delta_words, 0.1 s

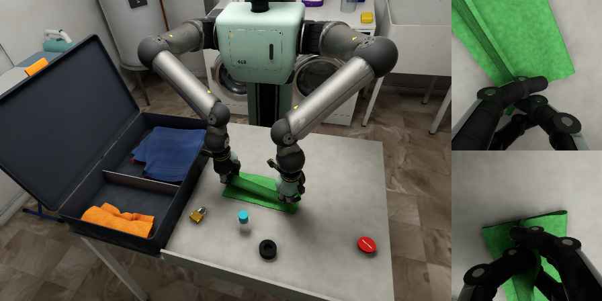R -67 795 667, 9 98 18, 44 -20 88, 0, tips 0 -1 143, 23 -9 140, 0 14 149, -23 -10 141. L 138 792 566, 10 98 18, 83 -18 53, 0, tips 0 -7 141, 23 12 140, 0 -18 151, -23 12 140. Base. Camera 853, -7 70 71, 99 10 0

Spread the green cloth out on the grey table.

R right 0 tipnear 2 tipleft 1t500521486i500500500m500476490r500498498 L right 1 down 1 tipnear 2 tipleft 1t500486489i500499500m500529488r500500500 B500500500
